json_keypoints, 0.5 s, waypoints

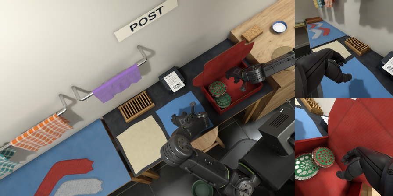R 438 -208 123, 3 1 -100, 100 9 3, 27, tips 13 19 104, 18 59 105, 3 59 105, -11 60 102, -23 61 92. L 499 134 147, 47 -31 -82, -43 -90 10, 33, tips 13 -16 105, 18 -62 106, 3 -62 106, -11 -63 102, -23 -64 92. Base. Camera 138 340 1502, 38 -10 -92, -67 -72 -19
{"right": {"points": [434.8, -208.9, 242.5, 414.7, -210.2, 121.9, 461.7, -206.1, 123.3], "thumb": [13.0, 19.1, 104.5], "index": [17.7, 59.0, 105.3], "middle": [3.2, 58.7, 105.3], "ring": [-10.7, 59.6, 102.3], "little": [-23.2, 61.2, 91.5]}, "left": {"points": [442.4, 171.9, 246.1, 487.5, 110.2, 149.7, 510.3, 158.1, 144.5], "thumb": [12.6, -16.5, 104.6], "index": [17.5, -62.4, 105.9], "middle": [2.9, -62.4, 105.7], "ring": [-10.8, -63.0, 102.2], "little": [-22.9, -64.4, 91.9]}, "base": [0.0, 0.0, 0.000]}

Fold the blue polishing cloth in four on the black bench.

{"right": {"points": [447.5, -137.8, 240.1, 427.6, -139.1, 119.4, 474.1, -135.2, 120.8], "thumb": [13.0, 18.6, 104.5], "index": [17.7, 60.5, 105.3], "middle": [3.2, 60.7, 105.3], "ring": [-10.7, 60.6, 102.3], "little": [-23.2, 62.2, 91.6]}, "left": {"points": [476.9, 210.2, 234.0, 498.8, 158.5, 123.9, 542.4, 197.1, 130.1], "thumb": [12.6, -13.8, 104.6], "index": [17.5, -64.6, 105.9], "middle": [3.5, -65.7, 105.7], "ring": [-10.8, -66.2, 102.2], "little": [-22.9, -67.6, 91.9]}}
